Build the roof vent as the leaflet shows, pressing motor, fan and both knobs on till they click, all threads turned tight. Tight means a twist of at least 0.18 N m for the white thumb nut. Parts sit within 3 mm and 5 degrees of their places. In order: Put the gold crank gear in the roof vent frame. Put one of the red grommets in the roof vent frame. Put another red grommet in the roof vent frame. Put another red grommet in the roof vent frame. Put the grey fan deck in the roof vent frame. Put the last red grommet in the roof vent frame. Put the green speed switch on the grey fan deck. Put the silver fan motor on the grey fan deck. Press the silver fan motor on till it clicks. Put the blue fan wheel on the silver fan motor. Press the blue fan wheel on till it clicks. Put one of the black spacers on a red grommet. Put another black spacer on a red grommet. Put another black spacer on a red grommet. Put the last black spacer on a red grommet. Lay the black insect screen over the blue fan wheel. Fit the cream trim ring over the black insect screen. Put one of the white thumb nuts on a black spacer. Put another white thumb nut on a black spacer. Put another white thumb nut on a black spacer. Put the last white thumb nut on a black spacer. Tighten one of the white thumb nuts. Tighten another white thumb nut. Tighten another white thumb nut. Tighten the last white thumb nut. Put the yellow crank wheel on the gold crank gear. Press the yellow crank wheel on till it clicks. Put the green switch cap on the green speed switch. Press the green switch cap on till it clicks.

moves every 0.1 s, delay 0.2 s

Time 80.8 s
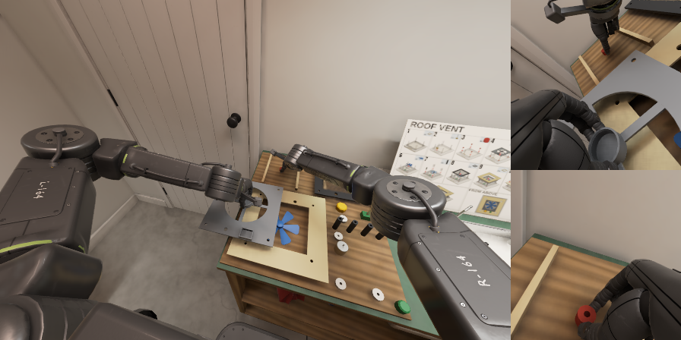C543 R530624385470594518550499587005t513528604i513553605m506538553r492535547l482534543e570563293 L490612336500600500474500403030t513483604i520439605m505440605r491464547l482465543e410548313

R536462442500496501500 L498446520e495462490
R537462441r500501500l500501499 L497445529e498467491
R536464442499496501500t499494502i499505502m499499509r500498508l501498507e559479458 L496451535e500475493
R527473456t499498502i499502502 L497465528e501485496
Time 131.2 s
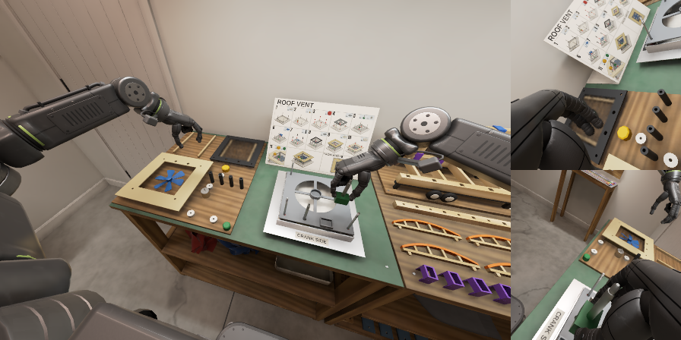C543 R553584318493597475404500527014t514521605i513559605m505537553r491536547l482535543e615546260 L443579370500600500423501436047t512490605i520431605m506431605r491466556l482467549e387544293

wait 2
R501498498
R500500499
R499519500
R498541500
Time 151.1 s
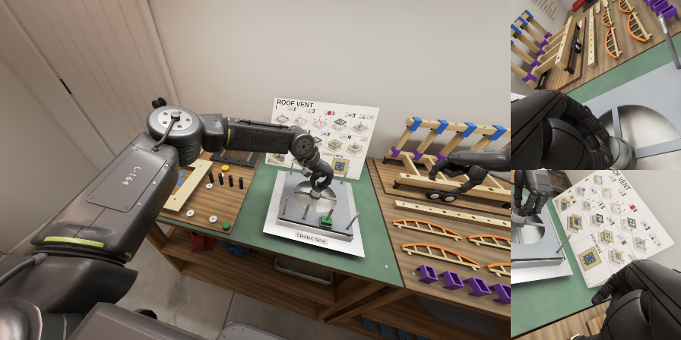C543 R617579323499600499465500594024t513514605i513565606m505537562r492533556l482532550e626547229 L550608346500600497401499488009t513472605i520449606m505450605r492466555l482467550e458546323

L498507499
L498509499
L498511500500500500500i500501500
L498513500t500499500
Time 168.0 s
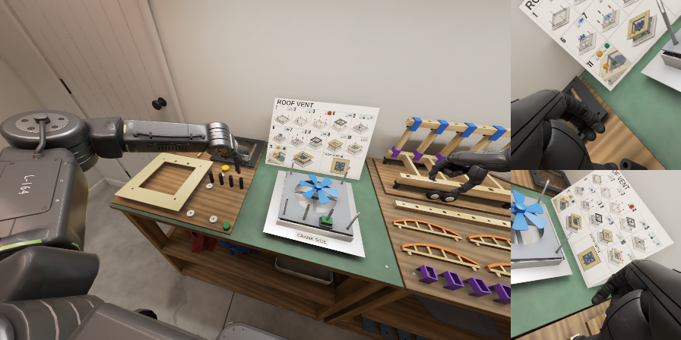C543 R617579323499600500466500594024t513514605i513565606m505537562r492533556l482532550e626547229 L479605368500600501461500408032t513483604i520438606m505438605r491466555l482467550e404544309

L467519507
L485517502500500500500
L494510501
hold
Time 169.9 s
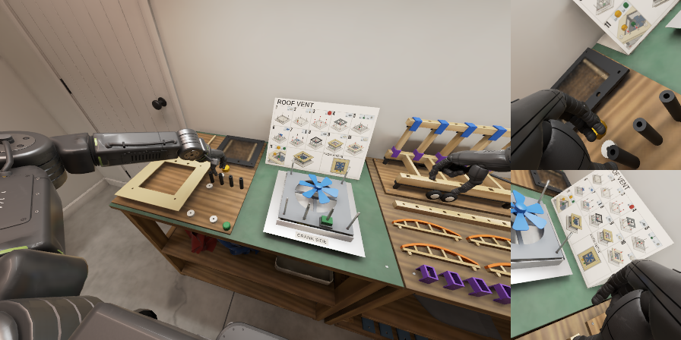C543 R617579323499600500466500594024t513514605i513565606m505537562r492533556l482532550e626547229 L463615373500600500462500408029t513482604i520440605m505439605r491466555l482467550e398549305

Lt500501501i500501501r500500501l500500501
Lt500498500i500501500m500501500l500500499
Lt500500501i500499500l500500501
Ll501500500
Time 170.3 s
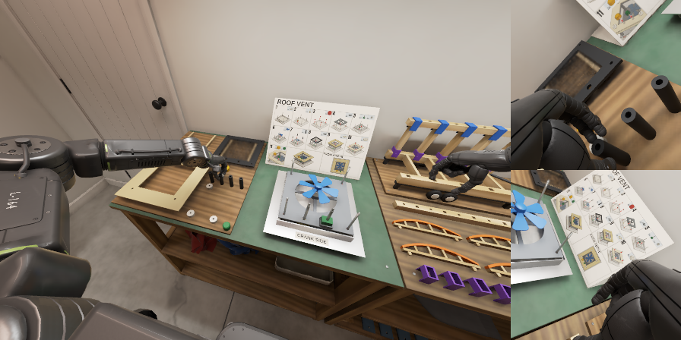C543 R617579323499600500466500594024t513514605i513565606m505537562r492533556l482532550e626547229 L463621373500600499462499408024t513479604i520443606m505442605r492466555l482467550e399551306

Lt500501500l500500501
Ll500500499
Ll500500499
L499499499
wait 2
L498499499t500495500i500506500m500504501l500500501
L498500500500501499500
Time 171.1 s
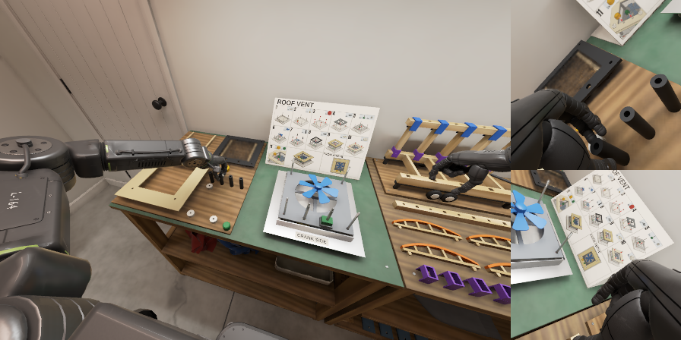C543 R617579323499600500466500594024t513514605i513565606m505537562r492533556l482532550e626547229 L463621373500600500462500408024t513479604i520442606m505443605r491466556l482467550e399551306

L498501500i500506500m500505500
Lt500496500i500506500m500506500
L499501499501500500500t500496500i500506500m500506500
L499501499t500496500i500506500m500505500
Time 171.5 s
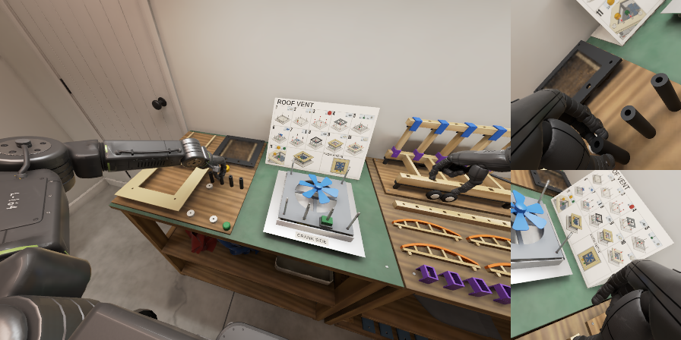C543 R617579323499600500466500594024t513514605i513565606m505537562r492533556l482532550e626547229 L462621373501600499461500408014t513474604i520448606m505447605r491466556l482467550e399551306

Lt500501500i500501499m500506500
L499501499500499500500m500506500
Lt501494498i499506498m500502498r500500499l500500499
L500500499500500500500t501486496i499508498m500501497r500500498l500500498
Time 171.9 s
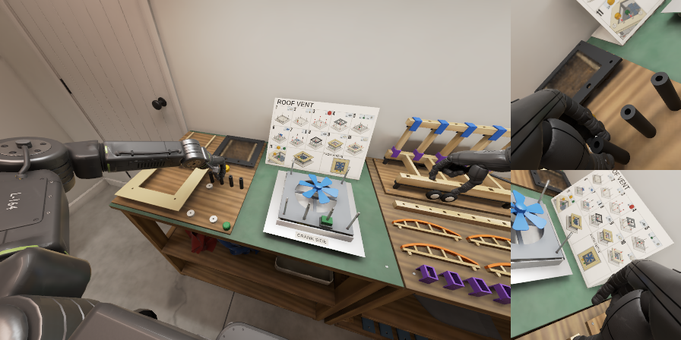C543 R617579323499600500466500594024t513514605i513565606m505537562r492533556l482532550e626547229 L462622373500600500461500408010t512475605i520451606m505453606r491466556l482467550e399552306

L500499499500501500500t501485496i499508498m500501498r500500497l501500498
L500498499500502500500l501500498
L499492499t503489497i498509497r500500498l501499498
L500483499i497510497m500503499r500500498
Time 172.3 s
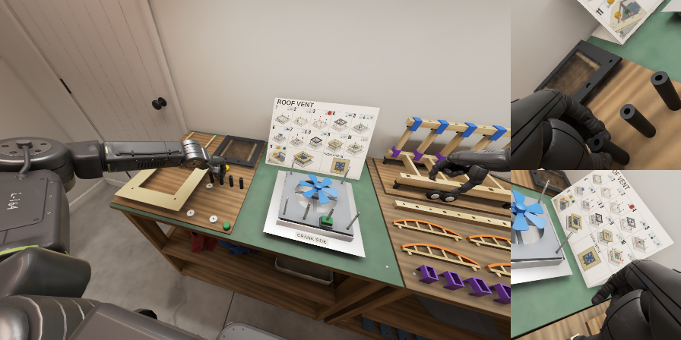C543 R617579323499600500466500594024t513514605i513565606m505537562r492533556l482532550e626547229 L462622373500600500461500408006t511471604i521451606m505454604r492466554l482467549e399552306

L502468499t504489497r500500498l500500498e499486498
L508456499i497511496r500500498l500500498e501481499
L523448498t504488496r500500498e511476506
L541447498r500500498l500500498
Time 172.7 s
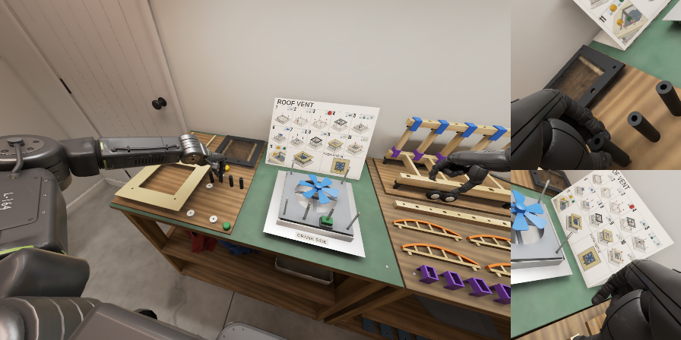C543 R617579323499600500466500594024t513514605i513565606m505537562r492533556l482532550e626547229 L463616373500600500460500408006t511471604i521451607m505455604r492466552l482467546e398550305

L557453498t504487496r500500498
L569462498r500499498l500499498
L574468498t504486495i497512496
L577471497t504485495r500499499e559481527
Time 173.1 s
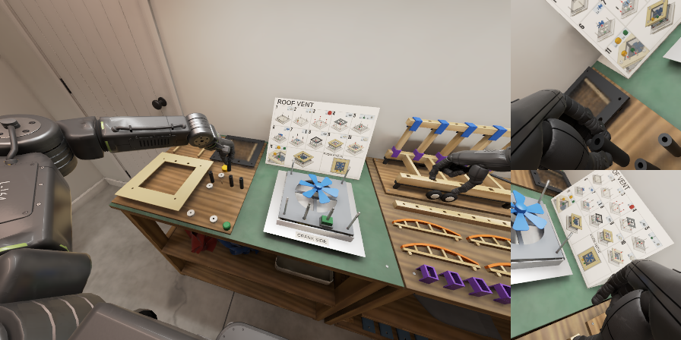C543 R617579323500600500466500594024t513514605i513565606m505537562r492533556l482532550e626547229 L475601373500600500460500408006t512471604i521451606m505455604r492466549l482467544e403543308

L577472497i497513495m500503499r500499499l500499499e564481524
L578472496
L578473497r500499499
L577473497501499499500
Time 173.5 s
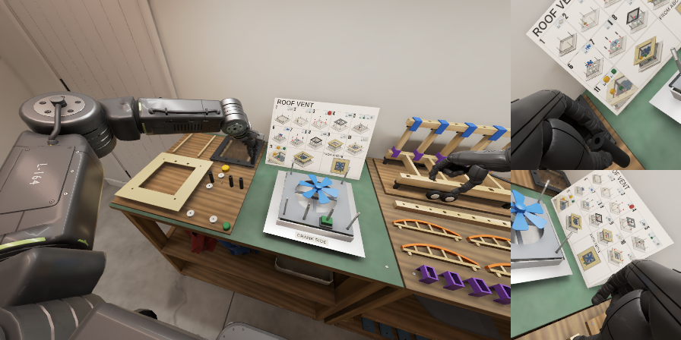C543 R617579323500600500466500594024t513514605i513565606m505537562r492533556l482532550e626547229 L499592373500600499460500408005t512471604i521451607m505455605r492465548l482465543e420537316

L573475497e569492507
L565480497e563493502
L548493497
L529505498t505485495m499502499
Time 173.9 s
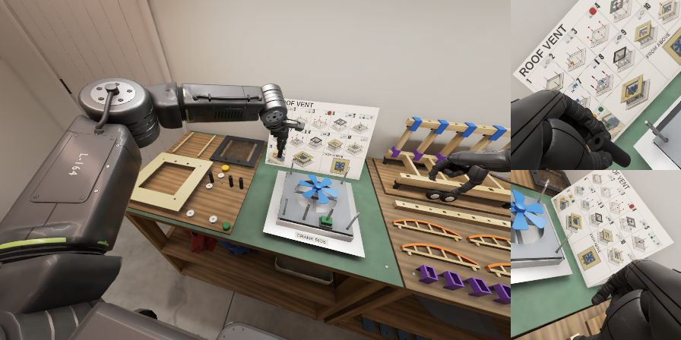C543 R617579323499600500466500594024t513514605i513565606m505537562r492533556l482532550e626547229 L522584372500600500461500408005t512471604i521451606m506456605r492464547l482465542e440533321

L513510499
L503508499500500500500
L500503499
hold
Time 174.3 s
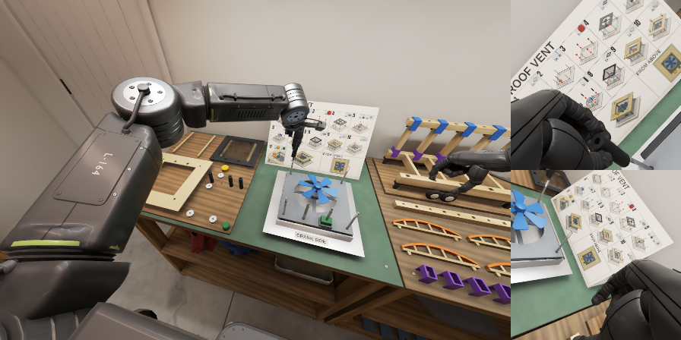C543 R617579323499600500466500594024t513514605i513565606m505537562r492533556l482532550e626547229 L533585372500600500461500408005t512471604i521451606m505456604r492464547l482465542e453533321

hold
hold
hold
Lt506485494i496514494m500501499
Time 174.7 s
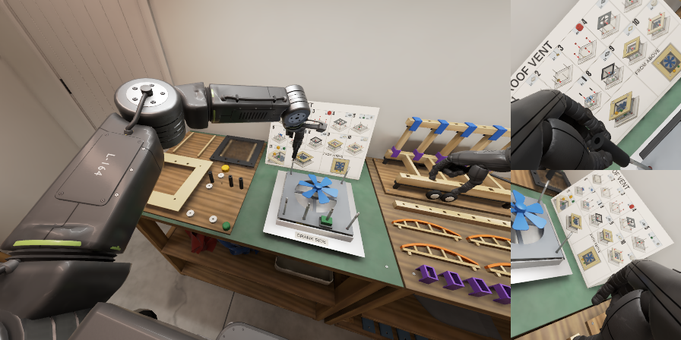C543 R617579323499600500466500594024t513514605i513565606m505537562r492533556l482532550e626547229 L533585372500600500461500408005t512471604i521451606m505456604r492464547l482465542e453533321

L497500500
hold
Lt504485495i498514495m501500500
L498499499
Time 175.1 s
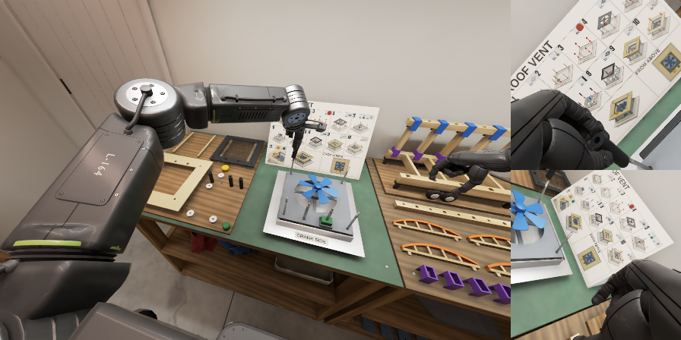C543 R617579323499600500466500594024t513514605i513565606m505537562r492533556l482532550e626547229 L533585372500600500461500408005t513471604i519450607m505456604r492464547l482465542e453533321

hold
Lt502486495i498516494
hold
hold
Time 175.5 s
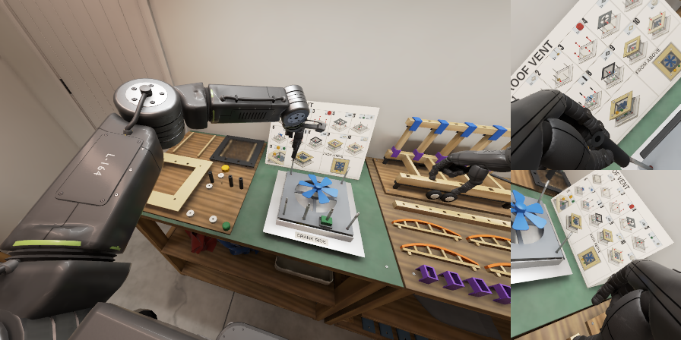C543 R617579323499600500466500594024t513514605i513565606m505537562r492533556l482532550e626547229 L533585372500600500461500408005t514470604i521449607m506456604r492464547l482465542e453534321

L498500499501500497500
L497500499502500495500
L496501500503500492500t505487496i495516494m499501500
L495501500504500490500
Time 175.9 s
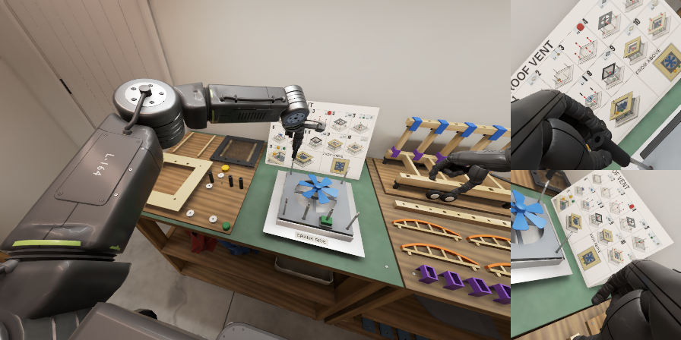C543 R617579323499600500466500594024t513514605i513565606m505537562r492533556l482532550e626547229 L532585372501600500461501408004t512470604i523451606m506455604r492464547l482465542e453534321

L495501499504500490500
L496501498503500492500t506486495
Lm500504497
L498500499501500497500
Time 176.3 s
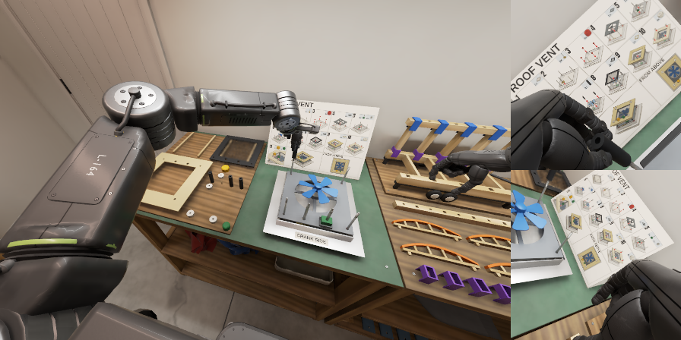C543 R617579323499600500466500594024t513514605i513565606m505537562r492533556l482532550e626547229 L532586372512599505462509408004t512471604i523452606m505456605r492464547l482465542e447535322

hold
Lt507485495m500501500
hold
hold
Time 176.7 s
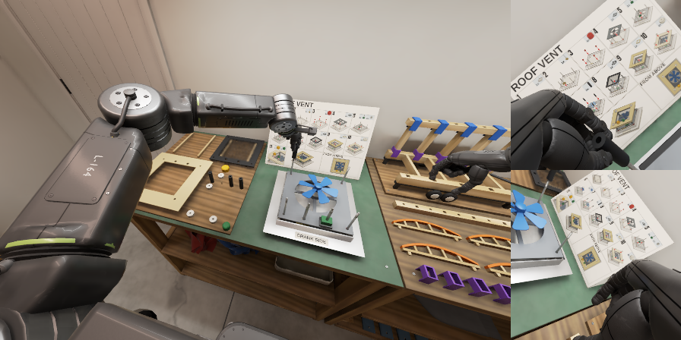C543 R617579323499600500466500594024t513514605i513565606m505537562r492533556l482532550e626547229 L532586372514599505462510408003t512470604i523452606m505458602r492464547l482465542e445535322

L499499499499500500500
L499499499497500501500
L499500500m500499500
L499503500498500501500
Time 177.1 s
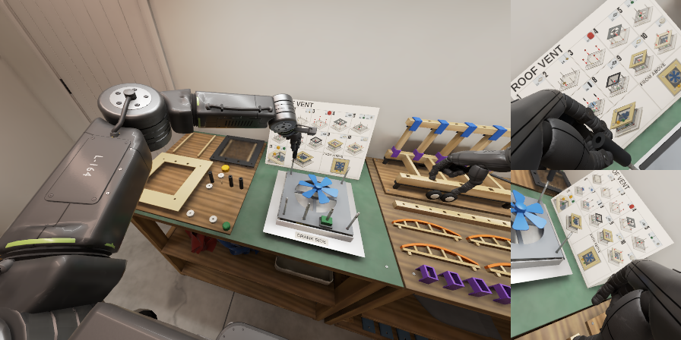C543 R617579323499600500466500594024t513514605i513565606m505537562r492533556l482532550e626547229 L532586372514599505462510408003t513471604i523451607m505458603r492464547l482465542e445535322

L499505500499500501500
L498506499
L498505499
L498499499500500500500
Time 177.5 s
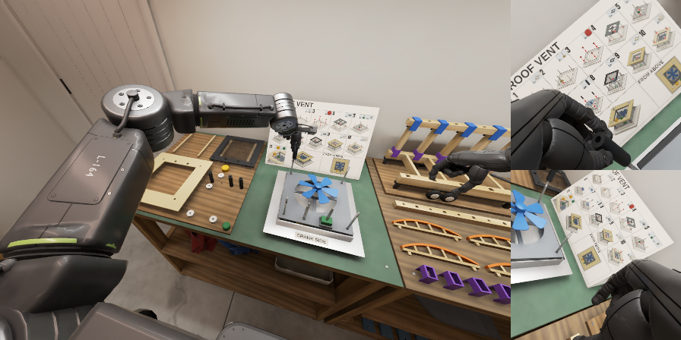C543 R617579323499600500466500594024t513514605i513565606m505537562r492533556l482532550e626547229 L532587373513599503462507408003t513470604i523451607m505458603r492464547l482465542e446536322

hold
hold
Lt507486495m500500501
hold
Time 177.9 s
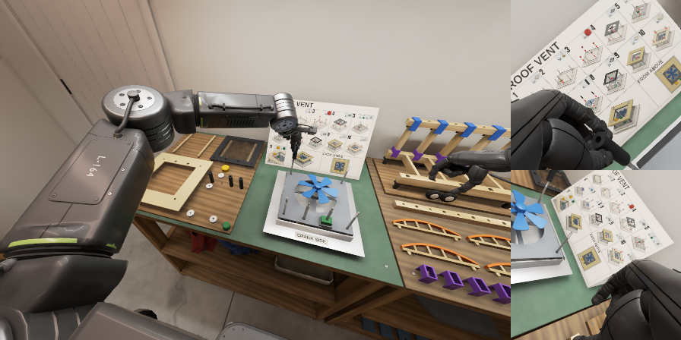C543 R617579323499600500466500594024t513514605i513565606m505537562r492533556l482532550e626547229 L532587373513599502462507408003t513470604i523451607m505457603r492464547l482465542e446536322

hold
hold
L498499500m500502498
L498498500
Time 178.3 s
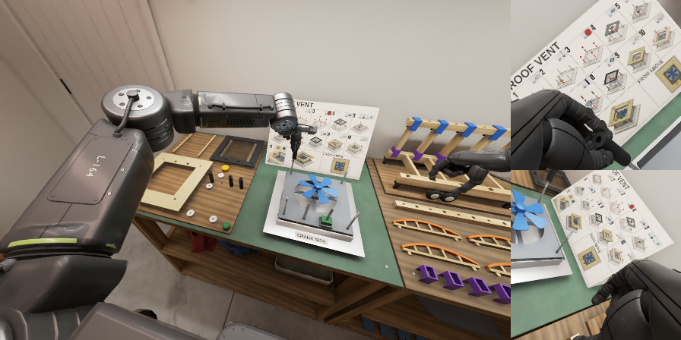C543 R617579323499600500466500594024t513514605i513565606m505537562r492533556l482532550e626547229 L532587373513599503462507408004t513470604i523451607m505457604r492464547l482465542e446536322

hold
L497499499
L498501499
L498503499m500499501
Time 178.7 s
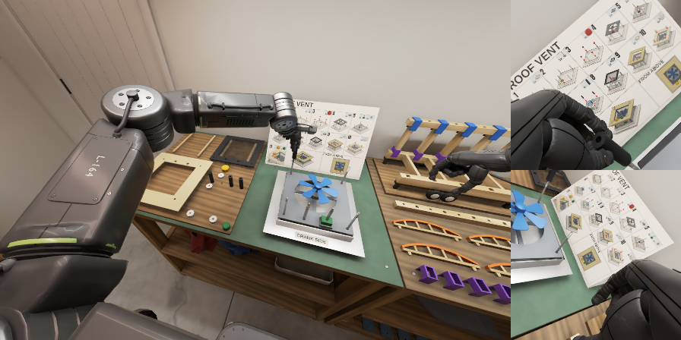C543 R617579323499600500466500594024t513514605i513565606m505537562r492533556l482532550e626547229 L532586373513599502462507408003t514471604i523451607m505459602r492464547l482465542e446536322

L499504499
L499505499
hold
hold
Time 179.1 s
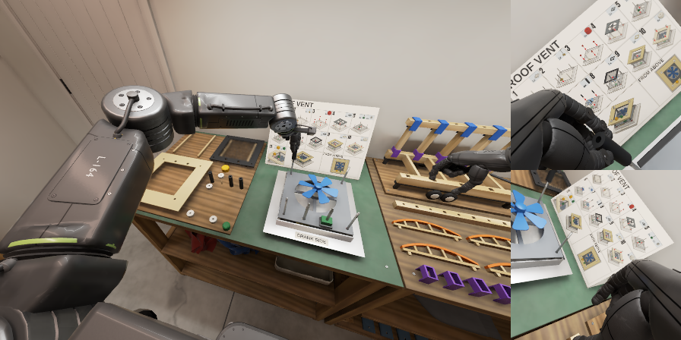C543 R617579323499600500466500594024t513514605i513565606m505537562r492533556l482532550e626547229 L531587373513599502462507408003t514471604i523451607m505458603r492464547l482465542e446536322

hold
hold
L498510499
L498522499
L498536499
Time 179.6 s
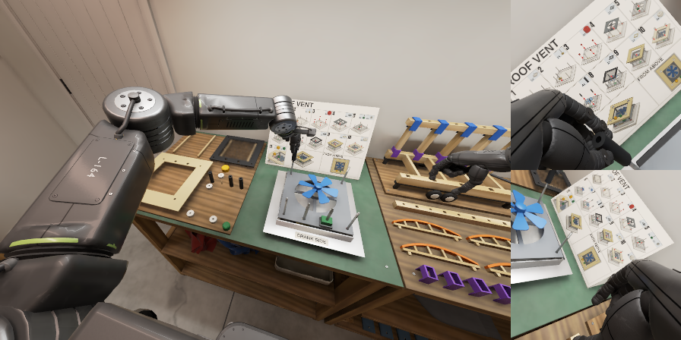C543 R617579323499600500466500594024t513514605i513565606m505537562r492533556l482532550e626547229 L532588373513599502462507408003t514471604i523451607m505458603r492464547l482465542e446537322

L499543499e505521504
L499543499i494515494m500501499e505520503
L498538499
L498526499
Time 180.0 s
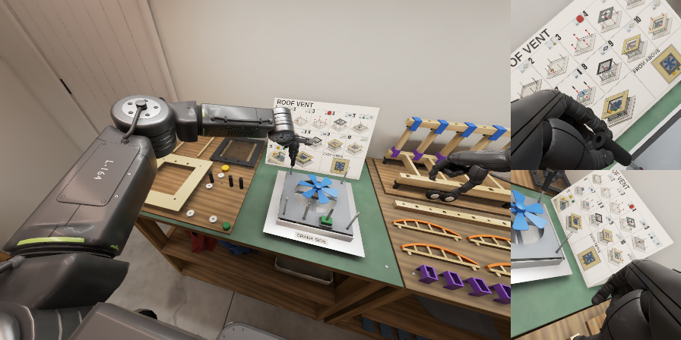C543 R617579323499600500466500594024t513514605i513565606m505537562r492533556l482532550e626547229 L532599373513599502462507408003t514471604i523451607m505458603r492464547l482465542e447543323

hold
hold
hold
hold
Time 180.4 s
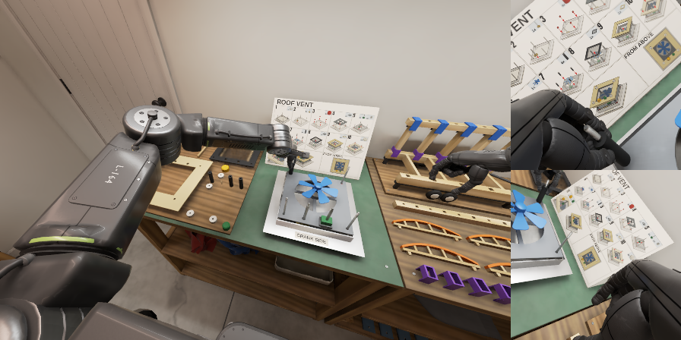C543 R617579323499600500466500594024t513514605i513565606m505537562r492533556l482532550e626547229 L531607373513599502462507408004t515471604i522450607m505459602r492464547l482465542e447546324

Lt503489496i496512495
L499498499t501496499i499504499
Lt500501500i500499500m500499500
L499495499t500501500m500498500
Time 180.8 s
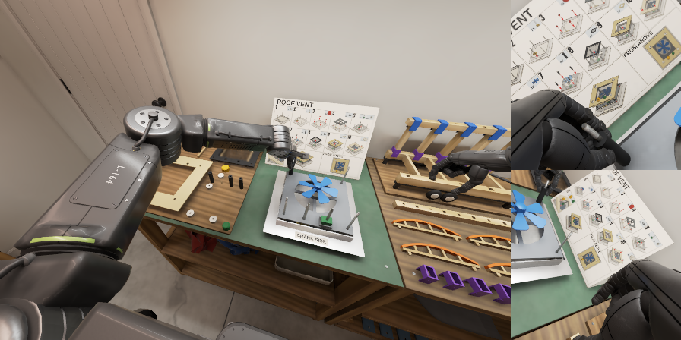C543 R617579323499600500466500594024t513514605i513565606m505537562r492533556l482532550e626547229 L531607373513599502462507408004t515471605i521450607m505459602r492464547l482465542e447546324

L498486499t500502500i500498500m500497500
L496474499t500502500i500498500m500497501
L486462499499500499500t500505500i499494499m500493501r500500501l500501501
L472455498498500499500t499508500i499492499m500488502r500502503l501502502
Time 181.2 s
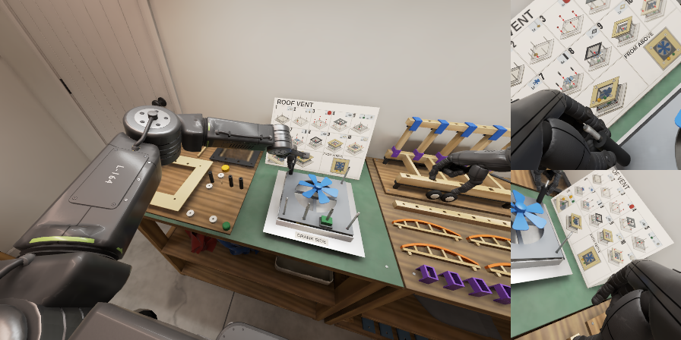C543 R617579323499600500466500594024t513514605i513565606m505537562r492533556l482532550e626547229 L531605373513599503462507408009t515474605i522448607m505457602r492464547l482465542e447544323

L452457497497500497500t498505500i498494499m500488502r500501505l500501503e453479491
L434464497496500496500i499497499m500491502r500501503l500501503e439484487
L425472496495501496500i499500499r500500502l500501505e431491482
L425477496495501496500r500500502e434496479
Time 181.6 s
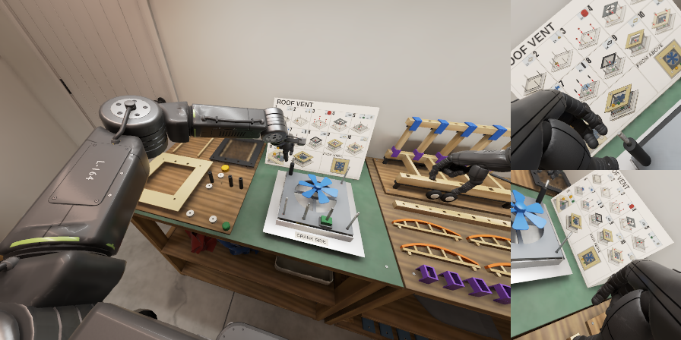C543 R617579323499600500466500594024t513514605i513565606m505537562r492533556l482532550e625547229 L525594372514599501462507408023t514480605i521441606m505446604r492466550l482466544e439540322

L437482496496501497500m500499500
L452486497497500498500r500500502
L471492497r500500502l500500501
L485496498
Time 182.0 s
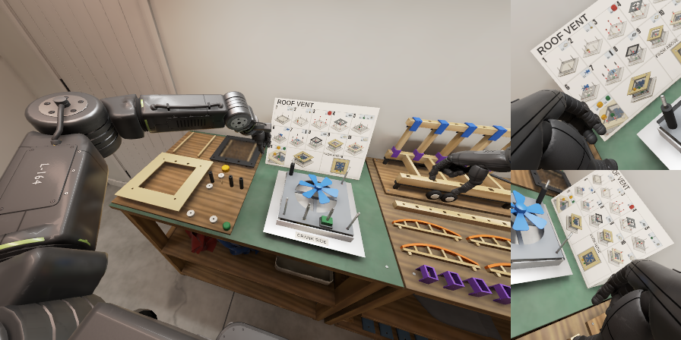C543 R617579323499600500466500594024t513514605i513565606m505537562r492533556l482532550e626547229 L504586372518598497462504408026t513480605i520441605m505442605r492466553l482467549e419537316

L494498499499500500500r500500502
hold
hold
hold
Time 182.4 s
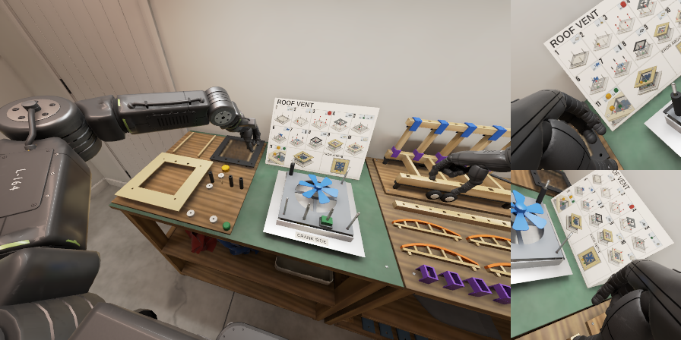C543 R617579323499600500466500594024t513514605i513565606m505537562r492533556l482532550e626547229 L496584371519598495462503408026t513480605i520441605m505442605r492466555l482467550e413538313

hold
hold
hold
L500500499
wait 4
Lt499503500i499496501m500503499
Lt499512501i498486502m499514489
Lt499523500i496476500m499519475
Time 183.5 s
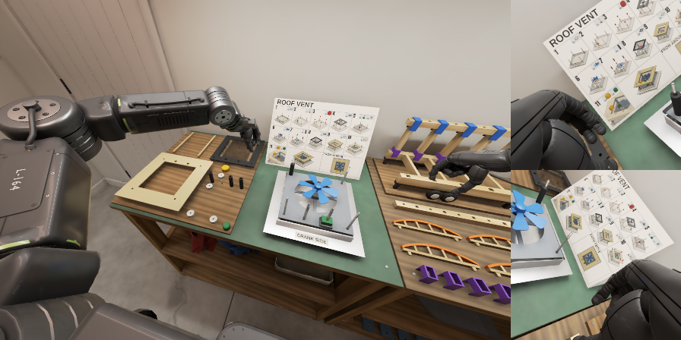C543 R617579323499600500466500594024t513514605i513565606m505537562r492533556l482532550e626547229 L497584371519598495462503408026t513480605i520441605m505442605r492466556l482467550e413538314

Lt500526499i495475498m500516466
Lt501520498i495483497m501508470
hold
Lt500504499
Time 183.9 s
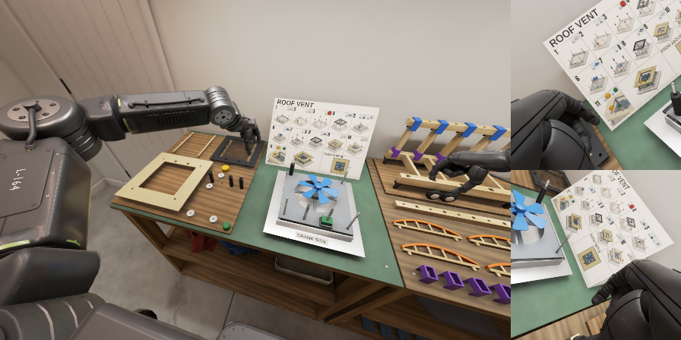C543 R617579323499600500466500594024t513514605i513565606m505537562r492533556l482532550e626547229 L497584371519598495462503408053t512504605i515415605m504462575r492466556l482467550e413538314

Lm500501497
L498500499t499494501i499503501
L493506499500500499500t500489501i500508501
L485513498t500488501i500512501
L474523498499500498500t500488500i500512500
